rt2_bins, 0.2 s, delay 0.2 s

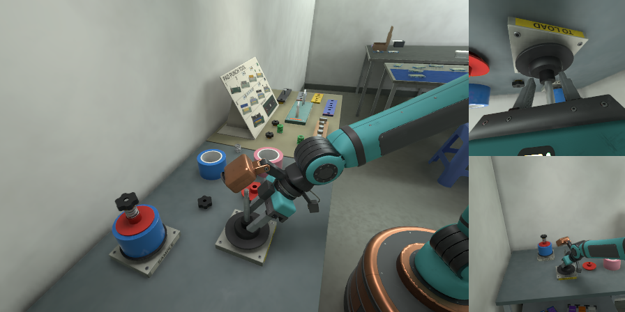R 630 410 76, 52 38 -77, -58 81 0, 48. Camera 448 736 527, 47 -68 -56, -84 -54 -5

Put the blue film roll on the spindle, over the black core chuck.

0 140 103 140 126 131 123 145
